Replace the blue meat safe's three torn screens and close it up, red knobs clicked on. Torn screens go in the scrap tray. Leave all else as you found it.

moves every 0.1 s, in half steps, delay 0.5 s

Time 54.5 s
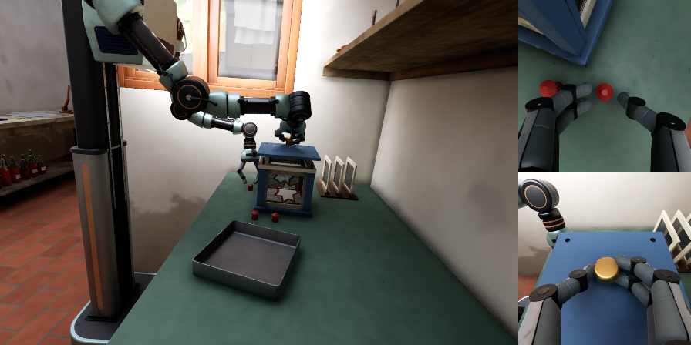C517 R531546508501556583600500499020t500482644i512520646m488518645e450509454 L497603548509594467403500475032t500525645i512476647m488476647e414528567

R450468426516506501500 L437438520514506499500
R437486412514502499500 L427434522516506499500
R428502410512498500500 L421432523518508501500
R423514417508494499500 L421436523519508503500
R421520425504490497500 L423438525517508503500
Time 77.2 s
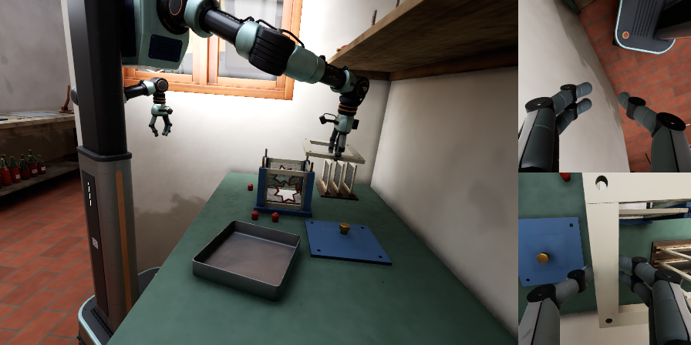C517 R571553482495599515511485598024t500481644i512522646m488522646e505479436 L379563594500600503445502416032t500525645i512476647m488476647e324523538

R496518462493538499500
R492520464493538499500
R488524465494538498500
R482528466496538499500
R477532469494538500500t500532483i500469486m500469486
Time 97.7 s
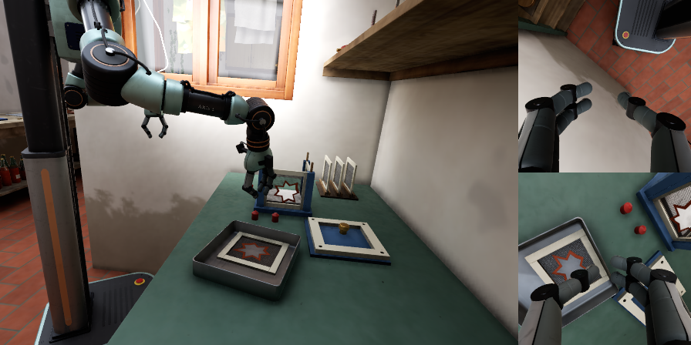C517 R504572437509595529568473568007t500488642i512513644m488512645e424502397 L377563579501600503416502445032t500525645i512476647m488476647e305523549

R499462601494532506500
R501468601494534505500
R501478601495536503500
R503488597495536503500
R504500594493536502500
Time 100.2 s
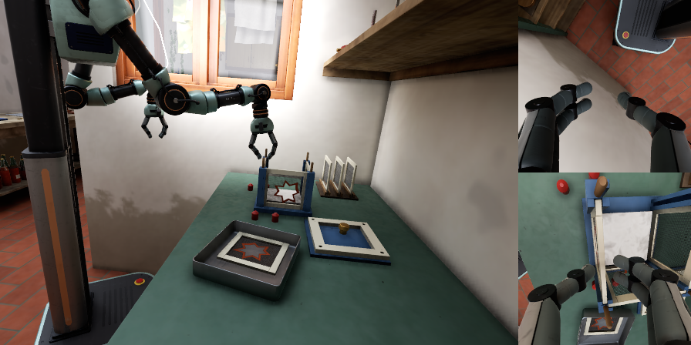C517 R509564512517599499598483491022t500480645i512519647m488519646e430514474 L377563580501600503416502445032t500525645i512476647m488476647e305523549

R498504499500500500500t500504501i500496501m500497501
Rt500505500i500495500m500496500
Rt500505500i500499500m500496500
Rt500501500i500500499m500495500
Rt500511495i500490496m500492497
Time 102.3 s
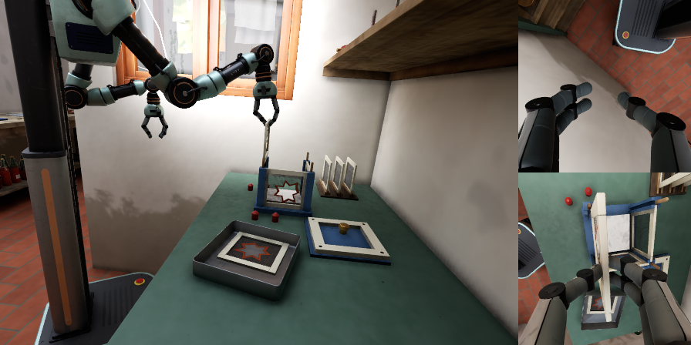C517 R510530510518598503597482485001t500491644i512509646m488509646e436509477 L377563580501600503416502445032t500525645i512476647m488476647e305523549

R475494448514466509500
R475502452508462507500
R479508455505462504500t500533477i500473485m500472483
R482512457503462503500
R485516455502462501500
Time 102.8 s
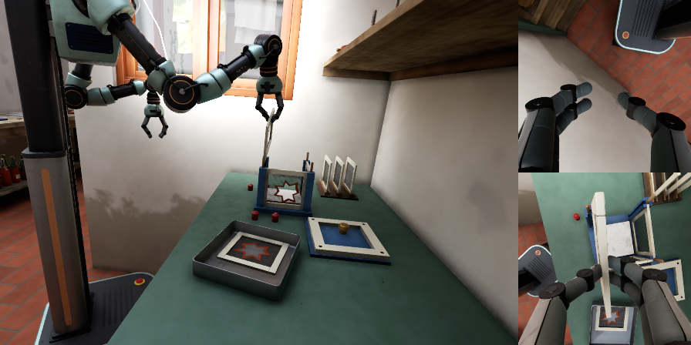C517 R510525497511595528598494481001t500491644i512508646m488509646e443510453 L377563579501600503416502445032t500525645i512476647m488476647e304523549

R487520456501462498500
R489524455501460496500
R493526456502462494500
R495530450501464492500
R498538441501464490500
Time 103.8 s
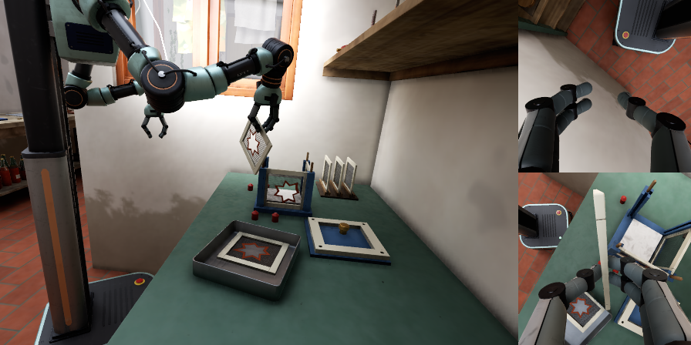C517 R503534472488593536587492548001t500491644i512509646m488509646e442506422 L377563579501600503416502445032t500525645i512476647m488476647e305523549

R512534418506504466500
R502524429510494470500
R494520441508480475500
R492518453504470482500
R493518462500466485500
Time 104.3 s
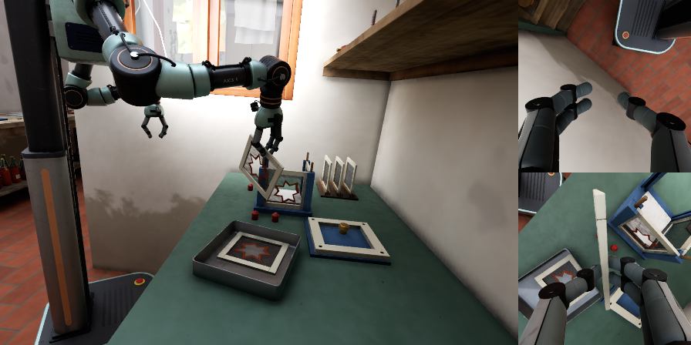C517 R508548450503594533576476561001t500491644i512509646m488509646e434501403 L377563579501600503416502445032t500525645i512476647m488476647e305523549

R493518464498466487500
R491518463496466486500
R491516468495468488500
R491514476494476492500
R492510485495484494500
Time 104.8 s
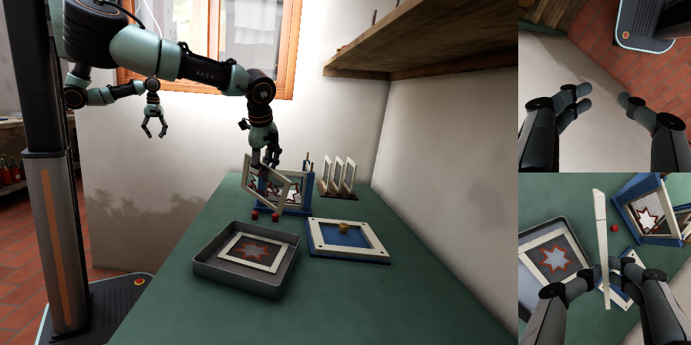C517 R508556433518590540559457569001t500491644i512509646m488509646e425485384 L377563579501600503416502445032t500525645i512476647m488476647e305523549

R495504494499492497500
R498498499
R497496501
Rt500532478m500471482
hold
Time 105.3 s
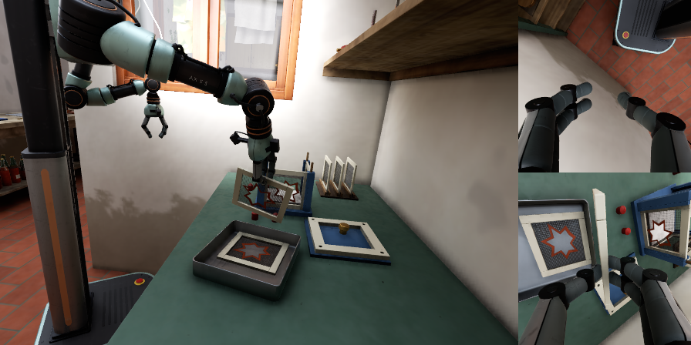C517 R507561425516589542533455583001t500491644i512509646m488509646e424483382 L377563579501600503416502445032t500525645i512476647m488476647e305523549

hold
R497496503
R496496505
hold
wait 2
R493504502493498502500
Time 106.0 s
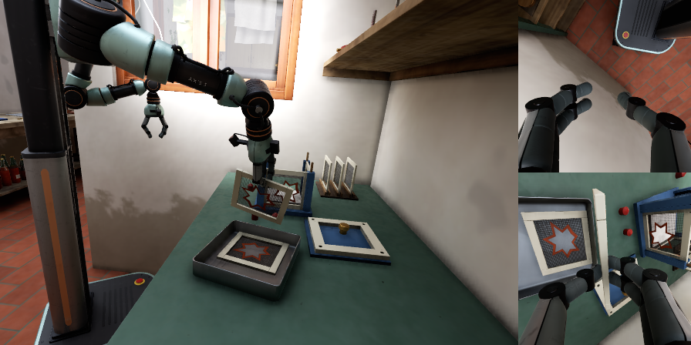C517 R507561424515589542531455584001t500491644i512509646m488509646e424483382 L377563579501600503416502445032t500525645i512476647m488476647e305523549

R489512503486498504500
R491526503486500504500
R493538502491500503500
R493550502
R496550499t500525485i500478489m500477487
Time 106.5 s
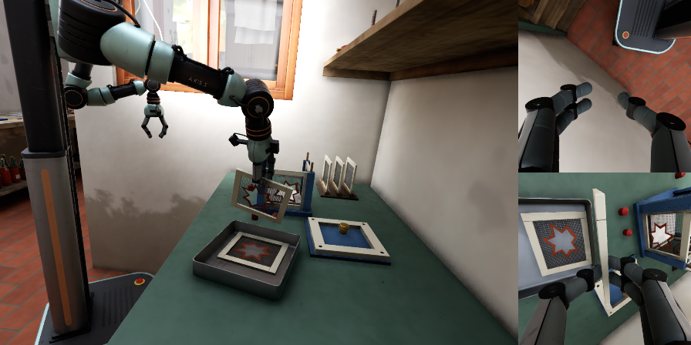C517 R506561424515590541531456584001t500491644i512509646m488509646e424483382 L377563579501600503416502445032t500525645i512476647m488476647e305523549

R494544486498500499500t500509496i500492497m500492497
R489536469t500499500i500501500m500501500
R488546458t500498500i500502500m500502500
R491546457t500497500i500503500m500503500
R491544457t500496500i500504500m500504500
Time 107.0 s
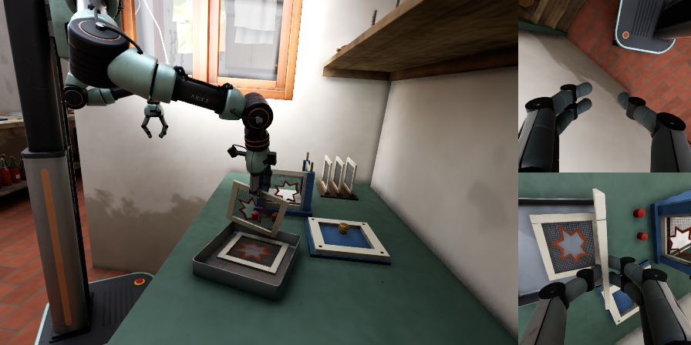C517 R505572425512593534532464588001t500491644i512509646m488509646e423493388 L377563579501600503416502445032t500525645i512476647m488476647e305523549

R486546460t500487500i500513500m500512500
R484548465t500486500i500514500m500513500
R486552472
R490556478t500495501m500506501
R495552484
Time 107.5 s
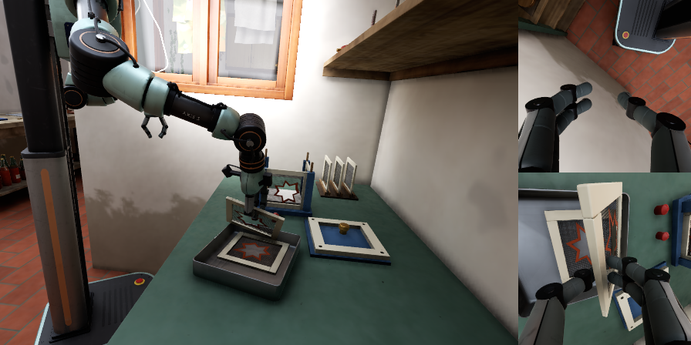C517 R502582415512593533532464588007t500487645i512511646m488512646e422497391 L378563579501600503416502445032t500525645i512476647m488476647e305523549

R494542486
R494530487
R495516494
Rt500502499
R498500499t500504499i500498500m500498500
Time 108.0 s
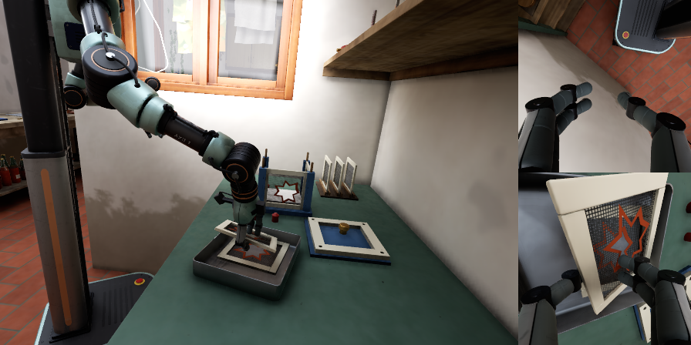C517 R499597407512593534532464588036t500472645i512525646m488525646e423503397 L377563579501600503416503445032t500525645i512476647m488476647e305523549

Rt500510497i500494499m500494498
R498496499t500517495i500489498m500489497
R496486492t500521493i500485496m500487496
R492472485t500518494m500491497
R492448481t500512497i500488498m500495499
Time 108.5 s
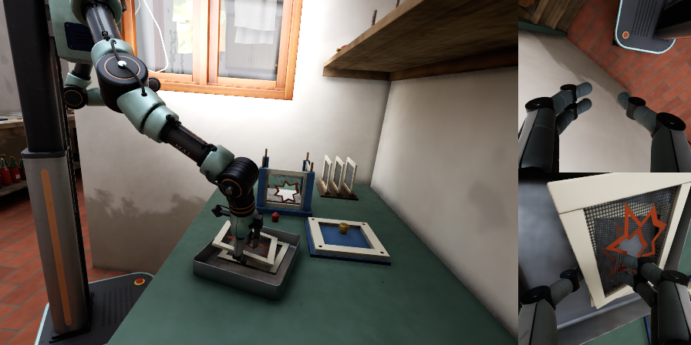C517 R499603405512593534532464588041t500469646i512529647m488526647e427506403 L377563579501600503416503445032t500525645i512476647m488476647e305523549

R492426485497498501500t500510497i500489498m500494499
R505426523497494503500t500518492i500483495m500486495
R520436563498490506500t500524486i500479491m500480491
R533450586496488507500t500515492i500487495m500486494
R541460597494490506500t500512495i500488497m500487496
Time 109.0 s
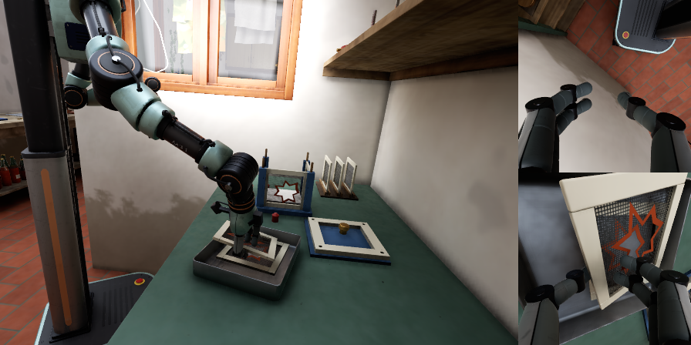C517 R498599403513593534532464588024t500481643i512525645m488518644e425504400 L377563579501600503416502445032t500525645i512476647m488476647e305523549

R541468601494492506500t500506499i500495500m500493499
R538468598494492505500t500504500i500498501m500495500
R537466600494494505500t500500502i500503503m500499502
R537466600495494503500t500497503i500504503m500501502
R535464601496494501500t500495503m500502501
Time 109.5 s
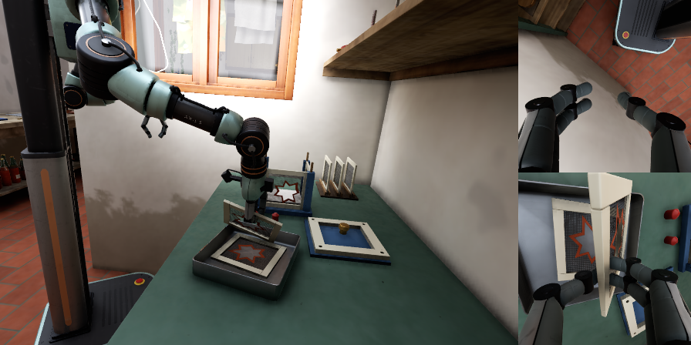C517 R503582415506595532527467591002t500492639i512512642m488510642e424498393 L377563579501600503416503445032t500525645i512476647m488476647e305523549

R533464601494492500500i500501501m500500501
R532462598494492500500t500497502
R532462598494492498500t500499501m500500501
R533464601494492498500
R532468598495492496500t500495500i500504500m500507500
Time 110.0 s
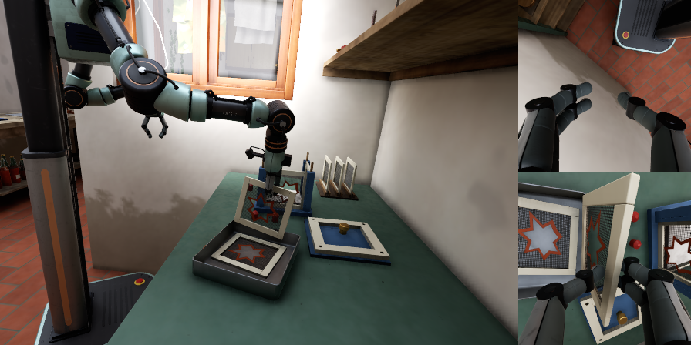C517 R514574441501596527522473594003t500491642i512513645m488509645e434506411 L377563579501600503416502445032t500525645i512476647m488476647e305523549

R528474595493492496500t500492501i500506501m500509501
R525484588493492496500t500493501i500505501
R517494571495492496500
R508502547497496497500m500502500
R503504522499498497500
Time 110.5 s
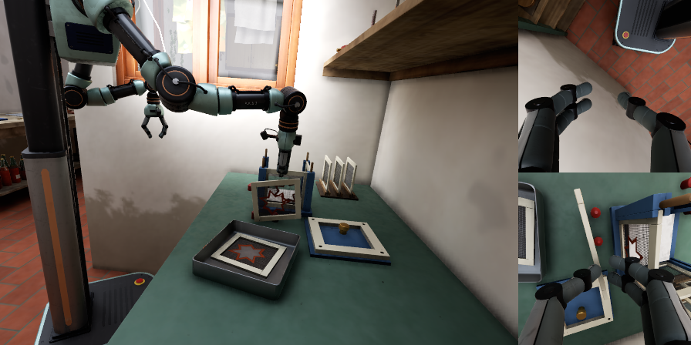C517 R524565469500598522515478596007t500487644i512514646m488510646e445507435 L377563579501600503416502445032t500525645i512476647m488476647e305523549

hold
hold
hold
hold
hold
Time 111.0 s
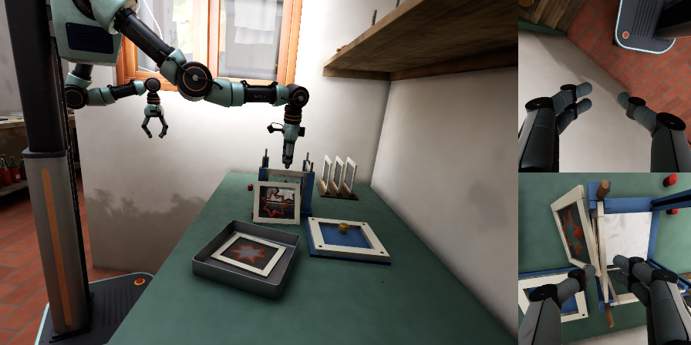C517 R529563487501598517509483598022t500480645i512519647m488519647e452501454 L377563580501600503416502445032t500525645i512476647m488476647e305523549

R499498497
hold
hold
hold
R498514499t500503499i500497499m500497499
R498530499t500513496i500490497m500490497
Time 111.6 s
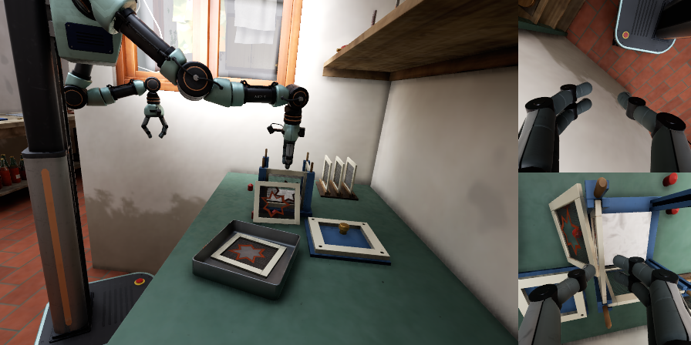C517 R529563487501598517508483598022t500480645i512519647m488519647e452501455 L377563579501600503416502445032t500525645i512476647m488476647e304523549

R496536501t500505500i500495500m500495500
R496532501t500502501i500497501m500497501
R496518499t500500502i500498501m500498501
R498504499t500503501i500496501m500496501
Rt500504500i500495500m500495500
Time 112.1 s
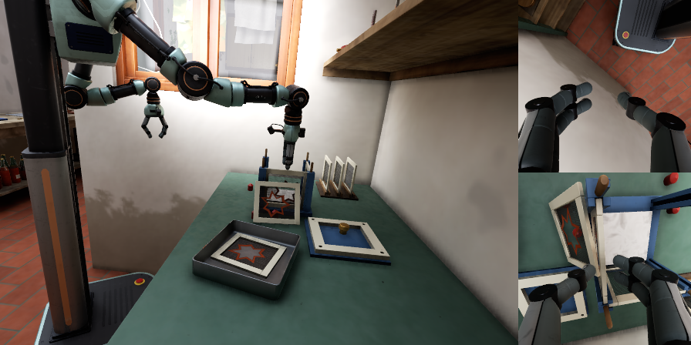C517 R529565487502598517508483598021t500480645i512518647m488519647e452501455 L377563579501600503416502445032t500525645i512476647m488476647e304523549

Rt500505500i500500499m500495500
Rt500508496i500493497m500493497
Rt500521488i500482491m500483491
R496496499t500532478i500472485m500473484
R496478499t500533477i500471484m500472484
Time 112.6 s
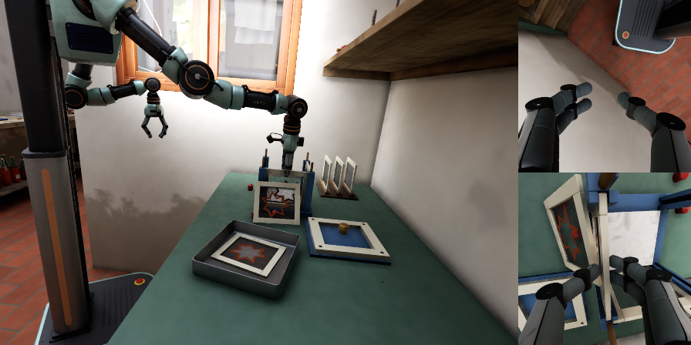C517 R529572487501598517508482598007t500487645i512512647m488512647e453500456 L377563579501600503416502445032t500525645i512476647m488476647e304523549

R498456499m500472484
R498430499
R498412499
R498396499
R498392499500502500500
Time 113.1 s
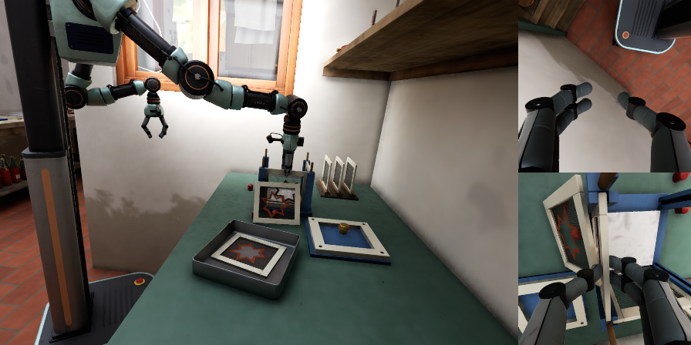C517 R529571487501598517508483598001t500491644i512510646m488509646e453500456 L377563579501600503416502445032t500525645i512476647m488476647e304523549

R498388499
R495392494
R487434460500504500500
R478476424501508498500
R466510401503510499500
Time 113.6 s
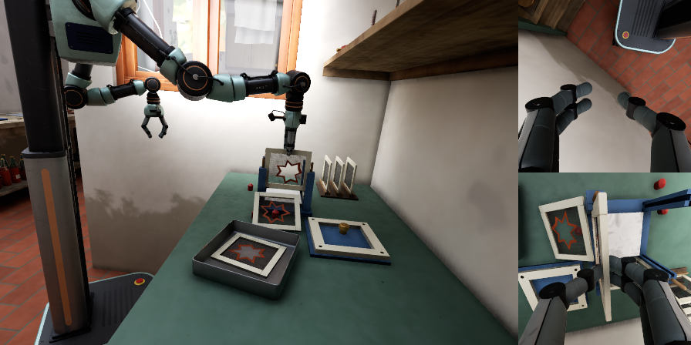C517 R529550487502598517508483598001t500491644i512510646m488509646e452501454 L377563579501600503416502445032t500525645i512476647m488476647e304523549

R461526397504512499500
R458536401507514498500
R457542404509514499500
R458542407511512497500
R461542406514508496500
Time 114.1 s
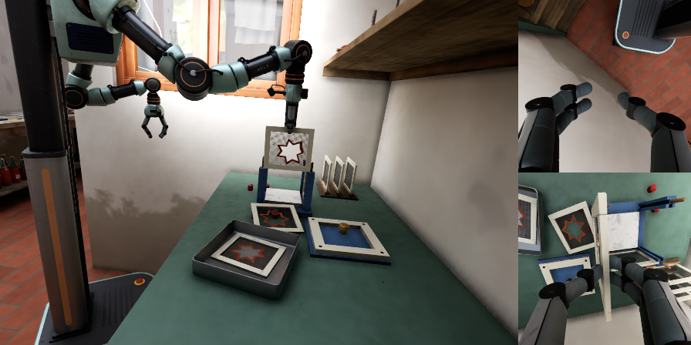C517 R526532477504598517513482598001t500491644i512509646m488509646e453500445 L377563580501600503416502445032t500525645i512476647m488476647e304523549

R461542406516506497500
R460544408518506497500
R461546412520506496500
R464544421520508496500
R475538442516508497500
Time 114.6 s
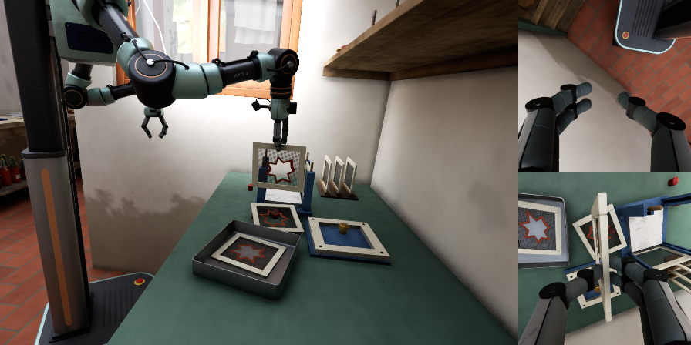C517 R516543450509597524523474594001t500491644i512509646m488509646e439502412 L377563579501600503416502445032t500525645i512476647m488476647e304523549

R488530467509506499500
R494516487504504499500
hold
hold
hold
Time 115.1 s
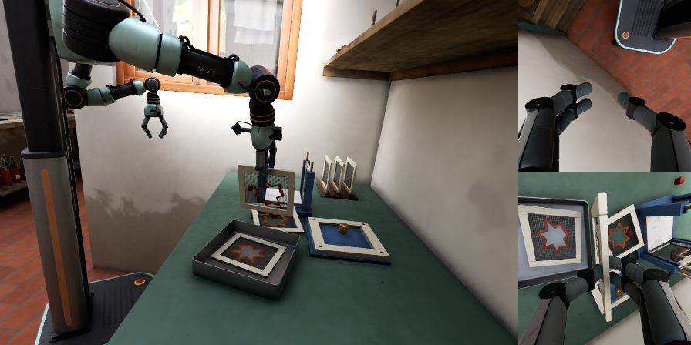C517 R507556427514591539528459587001t500491644i512509646m488509646e426482383 L377563579501600503416502445032t500525645i512476647m488476647e305523549

hold
hold
R497496503
hold
hold
hold
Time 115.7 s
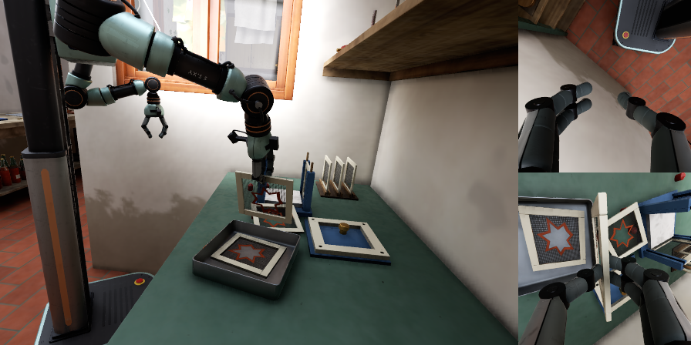C517 R506559424515590542530456585001t500491644i512509646m488509646e424480381 L377563579501600503416502445032t500525645i512476647m488476647e305523549

R497516503
R497538503
R499550504499500502500
R499554504t500525485i500478489m500478488
R495548494499502502500t500509496i500492497m500492497
R490542480t500499500i500501500m500501500
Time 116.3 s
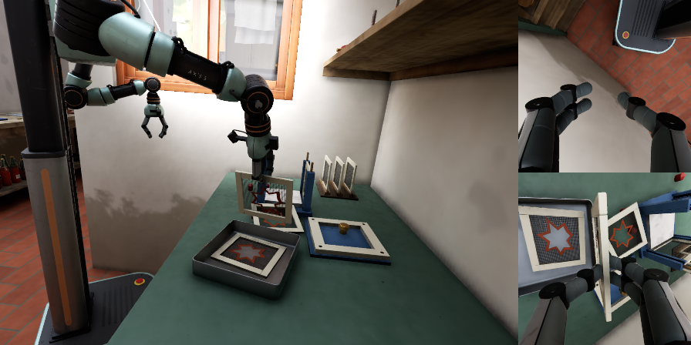C517 R506559424515590541530456585001t500491644i512509646m488509646e424480381 L377563579501600503416502445032t500525645i512476647m488476647e305523549

R483536467t500498500i500502500m500502500
R480532458t500498500i500503500m500503500
R479538453t500497500i500504500m500504500
R482546457t500486500i500512500m500513500
R484554464t500485500i500513500m500513500
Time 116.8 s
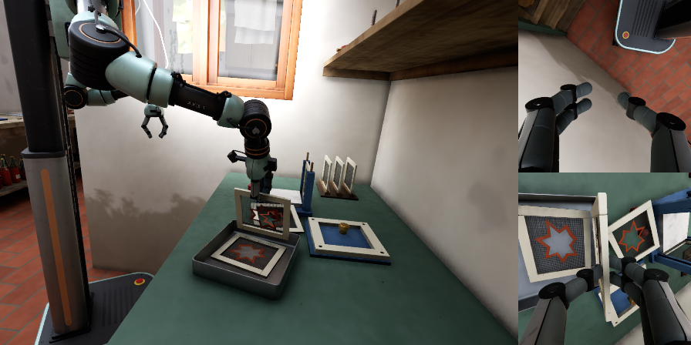C517 R505573424514590542531456584003t500490645i512510646m488510646e423494389 L378563579501600503416502445032t500525645i512476647m488476647e305523549

R488558471
R491556476t500495500
R492554481
R492544485
R491532489
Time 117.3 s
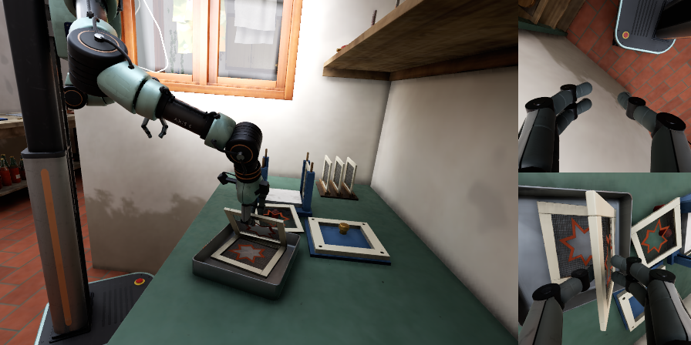C517 R501585412514590542531456584021t500481645i512518646m488519647e421497390 L377563579501600503416503445032t500525645i512476647m488476647e305523549

R494516494
R497504497
hold
hold
R494486492
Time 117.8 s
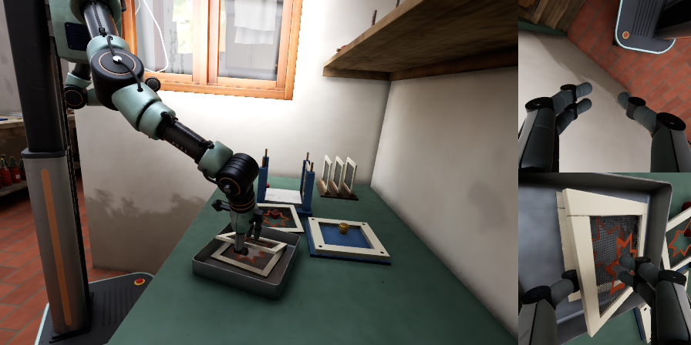C517 R499599407514590542531456584036t500473645i512526646m488526647e426504400 L377563579501600503416502445032t500525645i512476647m488476647e305523549

R493472483
R492454481
R492440485
R494442487
R494456492
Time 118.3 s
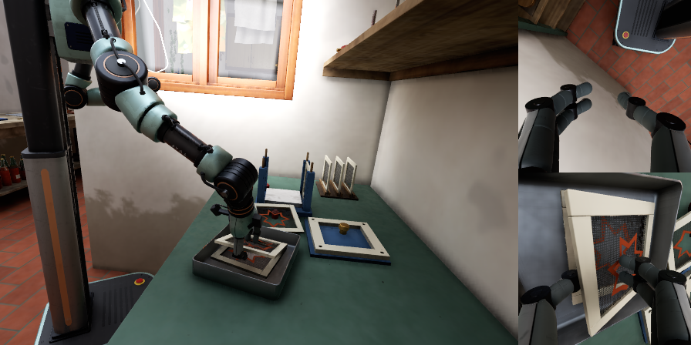C517 R498601406514590541531456584036t500473645i512526646m488526647e427505402 L377563579501600503416502445032t500525645i512476647m488476647e305523549

R497476497
hold
hold
R497498501
Rt500500501
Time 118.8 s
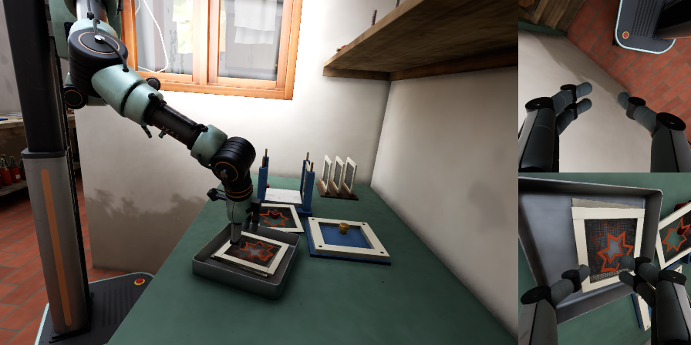C517 R497589401514590541531457585036t500473645i512526646m488526647e421497391 L377563579501600503416503445032t500525645i512476647m488476647e305523549

Rt500493503i500507502m500507502
Rt500478505i500522504m500522504
Rt500464502i500538502m500538502
Rt500461497i500539498m500539498
Rt500472496i500528496m500528496
hold
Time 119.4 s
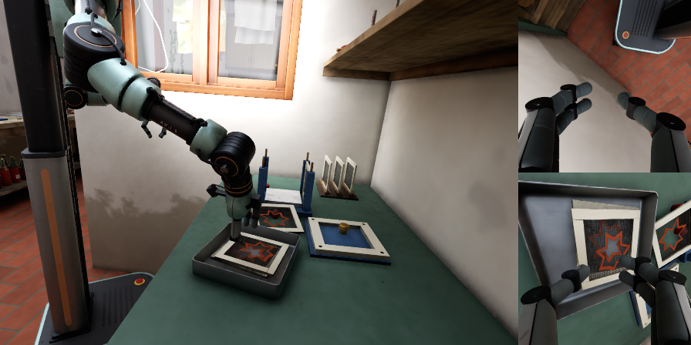C517 R497587401514590541531456584036t500473645i512526646m488526647e420495388 L377563579501600503416502445032t500525645i512476647m488476647e305523549

hold
Rt500498499
R501496504t500504500i500497500m500497500
R510488520498494499500t500512500i500489500m500489500
R524480537497486501500i500489500
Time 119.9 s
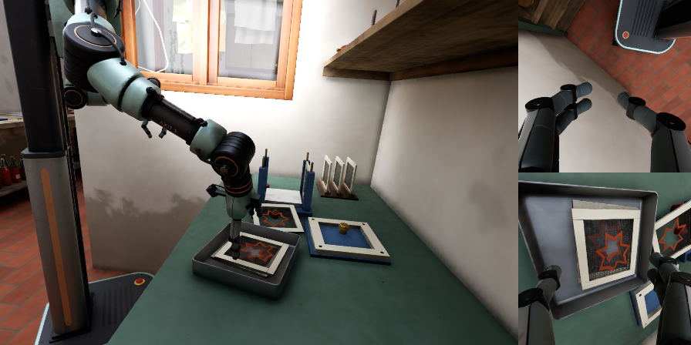C517 R497587401514590541531456584121t500430647i512568648m488568648e420495388 L377563579501600503416502445032t500525645i512476647m488476647e305523549

R540470559495478503500t500510499i500490499m500490499
R552464575492474504500t500507499i500490499m500490499
R558460588491472503500t500506499i500489499m500490499
R556460589488472505500t500505500i500488500m500489500
R553458590486472504500t500506500i500487498m500488499
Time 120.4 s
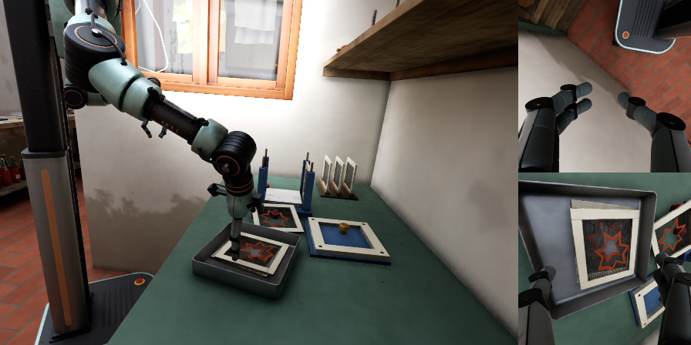C517 R498586402513590541530457585122t500430646i512569647m488569647e421495389 L377563579501600503416503445032t500525645i512476647m488476647e305523549

R549456589486472504500t500507500i500487493m500487494
R547454590486472504500t500508500i500487488m500487490
R541456582485476501500t500509500i500488487m500487486
R529466566488482498500t500509496i500489491m500489490
R517476545492488498500t500509492i500490495m500490494
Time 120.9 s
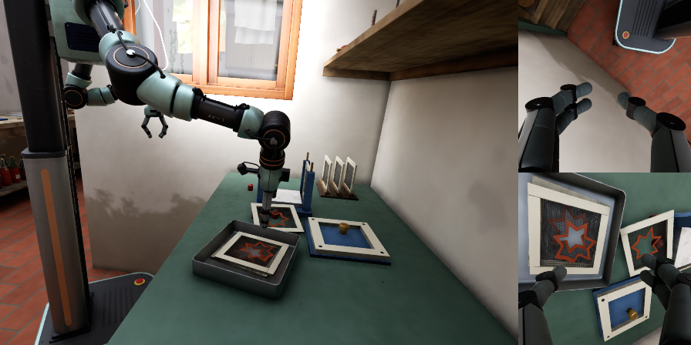C517 R512578422501593536510464593092t500443645i512551646m488552646e435501404 L377563579501600503416502445032t500525645i512476647m488476647e305523549

R506486521496494499500t500509489i500492499m500492498
Rt500512487i500495499
Rt500510491
Rt500508495
Rt500506499
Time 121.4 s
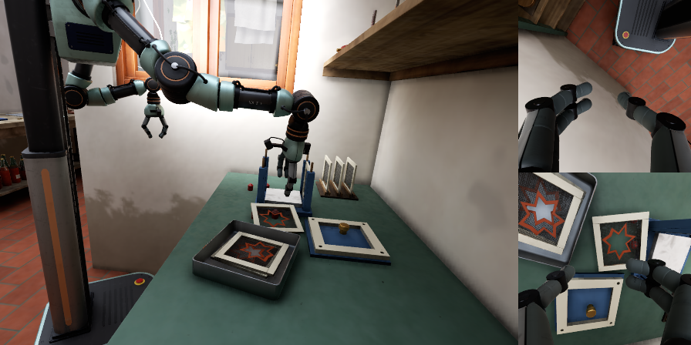C517 R524567444492597524488476596059t500455645i512531632m488531633e449500427 L378563580501600503416502445032t500525645i512476647m488476647e305523549

Rt500499502
Rt500504500
R496500499 L497502501
R496512499e502512501 L498512499e502514501
R497526501e502528501 L496528499e502530501
